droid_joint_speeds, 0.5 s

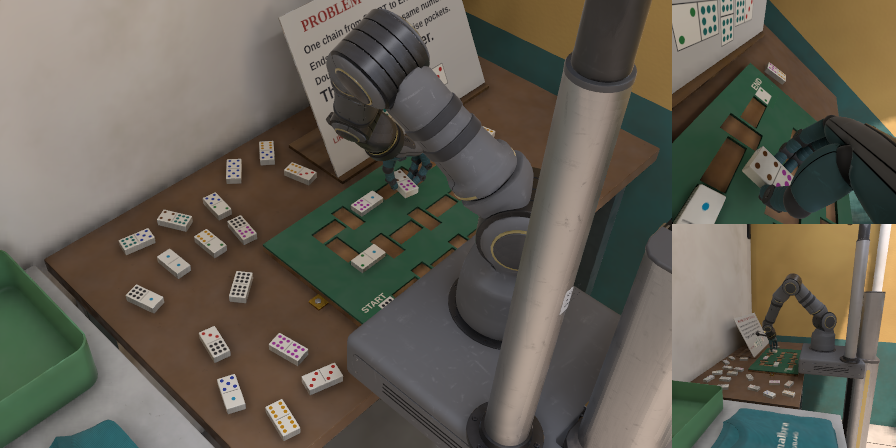R joints -31 40 -44 122 -19 33 113, 381 -159 66, 1 0 -100, -23 -97 0, 22, tips 13 23 104, 18 57 105, 3 58 105. Torso joints 584. Base. Camera -298 670 1017, 51 -50 -70, -70 -71 0

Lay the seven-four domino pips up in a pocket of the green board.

[0.50, 0.26, 0.01, -0.48, 0.55, 0.68, 0.28, 0.91, 0.000, 0.000, 0.000, 0.000, 0.000, 0.000, 0.000, 0.000, 0.000, 0.000, 0.000, 0.000, 0.000]
